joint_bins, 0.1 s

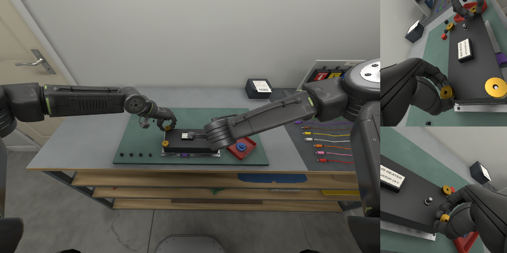R joints 104 28 -122 125 52 -80 124, 456 -92 91, 0 1 -100, 95 -32 -1, 9, tips 13 29 103, 19 45 103, 6 57 105, -8 36 47, -18 35 43. L joints 101 40 -119 100 100 -31 -9, 533 96 91, 0 2 -100, -48 88 1, 19, tips 12 -23 104, 19 -54 105, 6 -54 104, -9 -36 47, -18 -35 43. Torso joints 740. Base. Head 0 49. Camera 134 1 558, 66 0 -75, 0 -100 0

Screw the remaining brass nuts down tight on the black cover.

137 103 120 107 176 120 178 0 128 128 128 128 128 128 128 129 129 128 128 128 128 128 128 118 122 141 110 146 101 79 12 128 127 128 128 128 128 128 127 129 128 128 128 128 128 128 129 128 128 128 128 128
